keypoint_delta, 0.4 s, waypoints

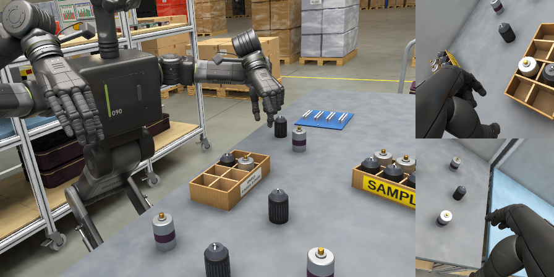R -255 204 631, 1 100 0, 66 0 -75, 96, tips 15 -12 123, 21 106 124, 4 106 125, -13 107 122, -28 104 102. L 127 319 930, 0 100 0, -39 0 92, 32, tips 14 -14 124, 14 -79 125, 7 -43 74, -10 -40 66, -21 -40 59. Base. Camera 456, -3 36 93, 100 9 0

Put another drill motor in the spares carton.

R500500500500499500500499500t500500500 L613511575493499503504499498t500500500i500500500m500500500r500500499l500501501 B500500500
